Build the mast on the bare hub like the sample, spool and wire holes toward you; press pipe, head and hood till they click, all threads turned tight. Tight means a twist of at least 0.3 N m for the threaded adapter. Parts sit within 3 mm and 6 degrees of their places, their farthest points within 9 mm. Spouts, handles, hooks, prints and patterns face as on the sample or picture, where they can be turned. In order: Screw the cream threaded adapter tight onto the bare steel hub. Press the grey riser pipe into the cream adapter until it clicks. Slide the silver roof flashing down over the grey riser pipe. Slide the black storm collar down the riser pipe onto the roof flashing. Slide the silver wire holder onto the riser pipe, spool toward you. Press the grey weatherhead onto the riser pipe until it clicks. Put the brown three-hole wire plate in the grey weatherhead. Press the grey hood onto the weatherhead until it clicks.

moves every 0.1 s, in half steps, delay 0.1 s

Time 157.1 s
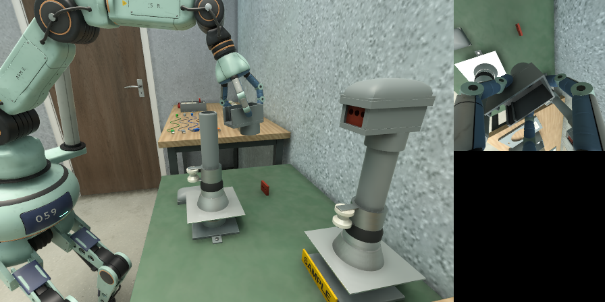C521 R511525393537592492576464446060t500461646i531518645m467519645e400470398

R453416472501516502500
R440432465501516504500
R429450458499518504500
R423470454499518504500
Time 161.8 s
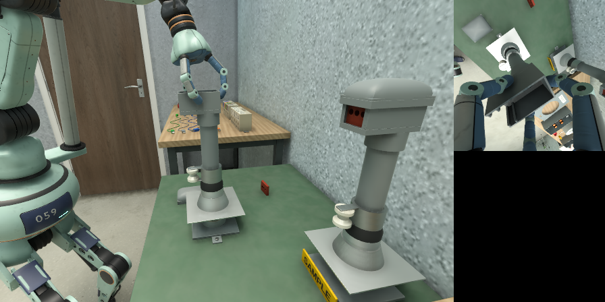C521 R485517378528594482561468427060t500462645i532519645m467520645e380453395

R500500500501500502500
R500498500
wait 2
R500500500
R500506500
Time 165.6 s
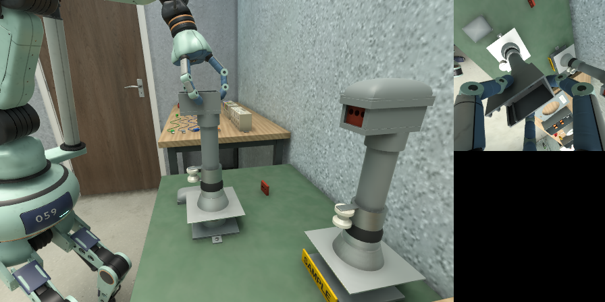C521 R485517378528594482561469427061t500461645i532519645m467521645e380454395

R500500500t500497500i503502500m497502500
Rt500493500i507504500m494503500
Rt500492501i509505501m492503501
Ri507504501m494502501
Rt500497501
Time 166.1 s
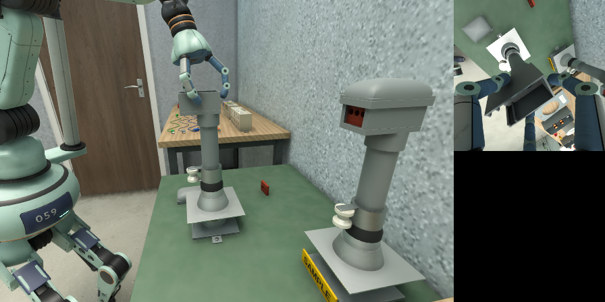C521 R485517378528594482561469427075t500454646i538523646m461524646e380453395

hold
hold
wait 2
R500484500
R499466503t500506500i495497500m505497500
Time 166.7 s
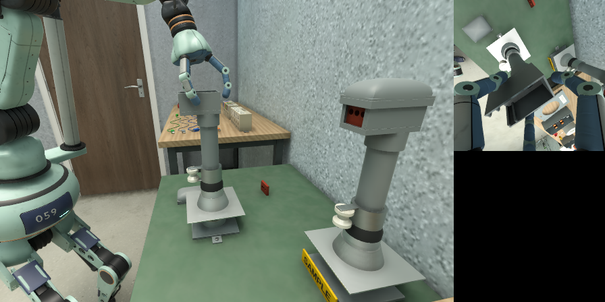C521 R485517378528595482561469427081t500451646i542525646m458524646e380454395

R501450516t500512500i490494500m510494500
R504448537501500497500t500512500i490494500m510494500
R508472567504498492500t500512500i490494500m510494500
R512506591504496488500t500512500i490494500m510494500
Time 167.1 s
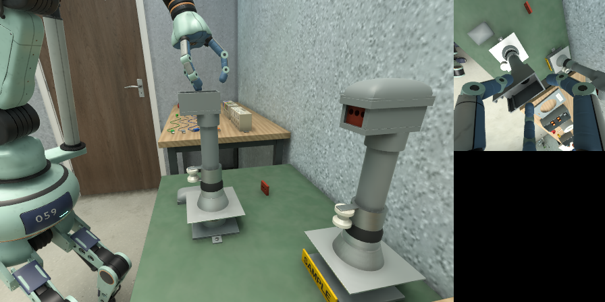C521 R485507384529594483560468427061t500462647i533520646m467519646e380453396

R514538592506494485500t500512500i490494500m510494500
R517560581508494485500t500503499i496497499m504497499
R517580564506494487500t500514495i482489493m518490493
R518594547506494492500t500504499i496497499m504497499
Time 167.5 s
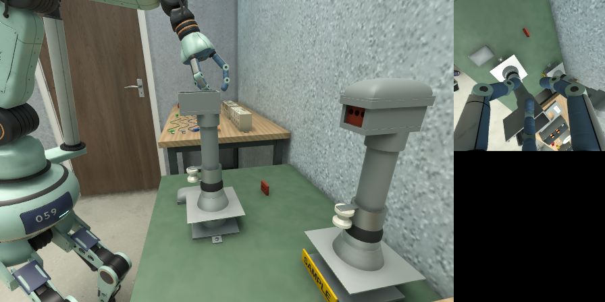C521 R489519405540591489560465428034t500475645i522513645m478512645e378452401

R517600539507494496500t500516495i482490492m518490492
R518600534506494500500t500495502i505503503m495503503
R519602532506496504500t500494503
R522602533504496507500m490506505
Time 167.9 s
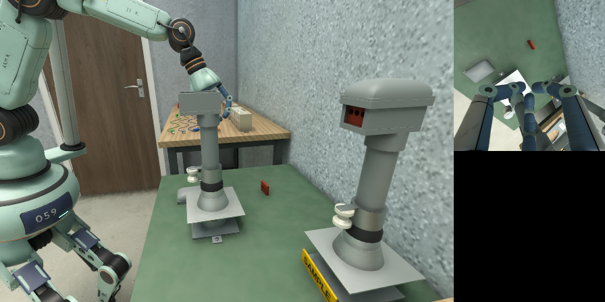C521 R493539412541591493562467429017t500482644i514508643m486508643e383455402

R524598534504496511500i505503502
R525598538503496516500m498501501
R525596542503496520500
R525594542501496523500
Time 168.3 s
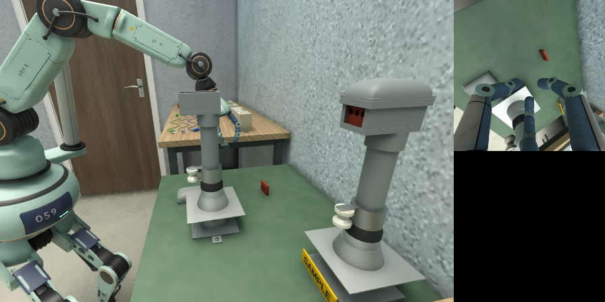C521 R498563421530595497567477430033t500475647i521512646m479512646e400470407

R523596539502496525500
R520594533504496526500
R514584523504496526500
R510568511503498522500
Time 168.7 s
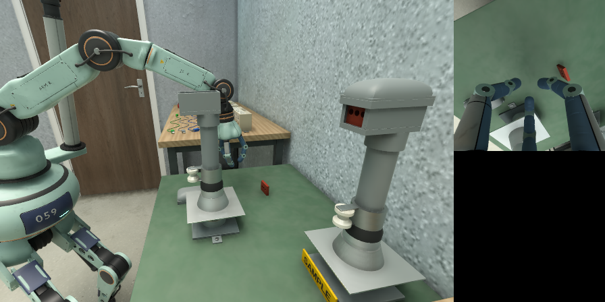C521 R502581428512599499572491432033t500475647i521512646m479512646e412486411

R506548506501498516500
R503528503501498510500
R501510502502500506500
R500504500501500502500
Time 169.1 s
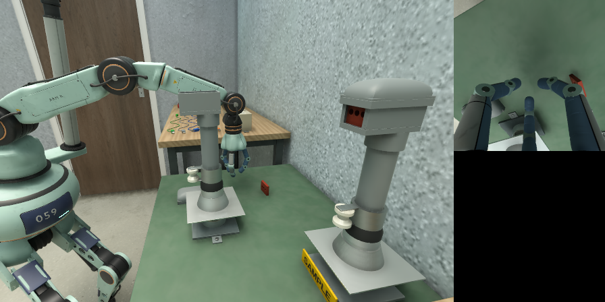C521 R502591429500600501574500432033t500475647i521512646m479512646e419504414

hold
hold
B501500500
B509500500
B524500500
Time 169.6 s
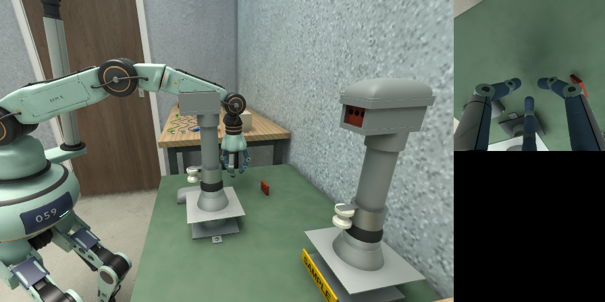C521 R502591429501600501574500433033t500475647i521512646m479512646e420504413

B539500500
B549500500
B551500500
B545500500
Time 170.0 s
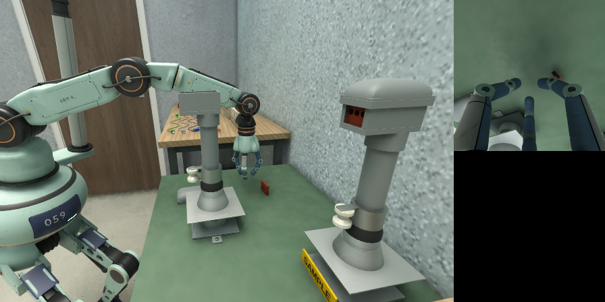C521 R516591423501600501574500433033t500475647i521512646m479512646e433504408

B533500500
R498498501 B516500500
hold
hold
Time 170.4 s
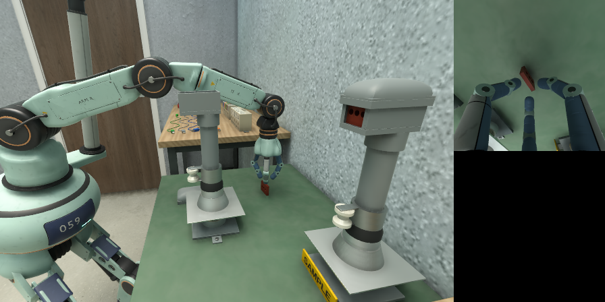C521 R531591417500600501574501433033t500475647i521512646m479512646e447504402

hold
hold
hold
hold
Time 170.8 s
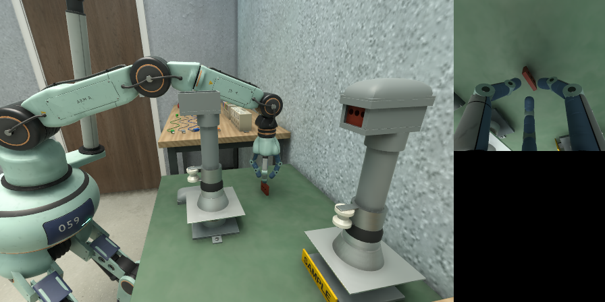C521 R529591418501600501574500433033t500475647i521512646m479512646e446504402

hold
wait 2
R498508501
R498516501
R497524499
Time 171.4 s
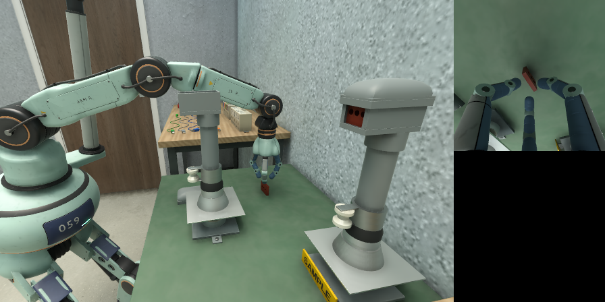C521 R529592418500600501574500433033t500475647i521512646m479512646e446504402

R497530499498500501500t500501499
R498526501t500505498i496498498m505497498
R498516501t500502500i498499500m502499500
R500506500t500503499i496498499m504497498
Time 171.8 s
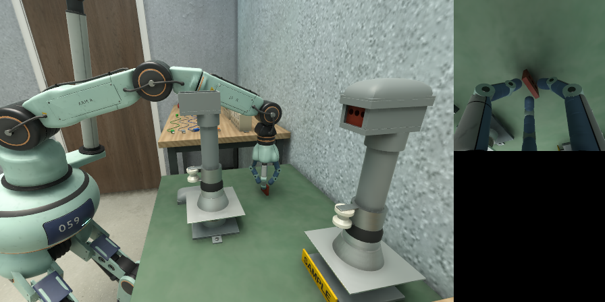C521 R529597418500600500574500433029t500478646i520511645m481511646e447506402

R500502500t500506498i492495497m508495497
Rt500501500i499500500m501499500
Rt500503499i497498499m504498499
Rt500501502i500500503m500500503
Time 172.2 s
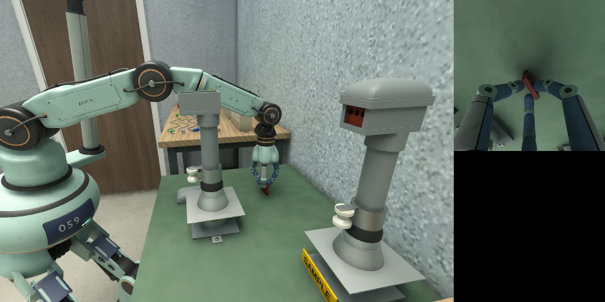C521 R529598418500600500574500433019t500481645i515509644m485508644e447507402

Rm501500502
Rt500502502i499499502m501500502
Rt500504500i496498500m504498500
Rt500505500i495497500m504497500
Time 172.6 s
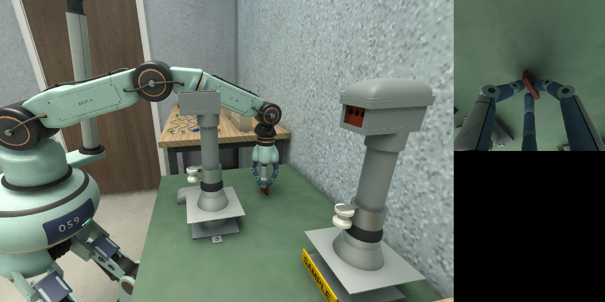C521 R529598418500600500574500433017t500483647i515508647m486508647e447507402

Rt500505500i495497500m505497500
Rt500505500i500500499m501500500
Rt500506499i500500499m500501499
Rt500503499i497498499m502499499
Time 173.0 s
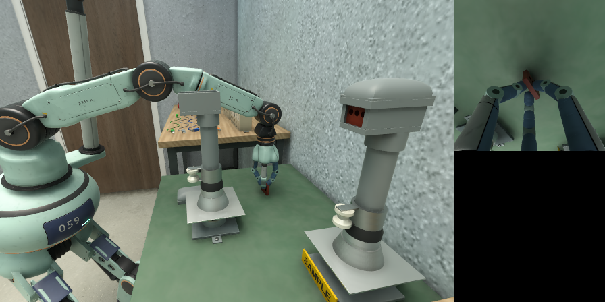C521 R529598418500600500574500433011t500489647i514508647m488507647e447507402

Rt500504498i490494496m508496497
Rt500507496i485490492m513493494
Rt500511494i482489490m516492491
Rm514495492
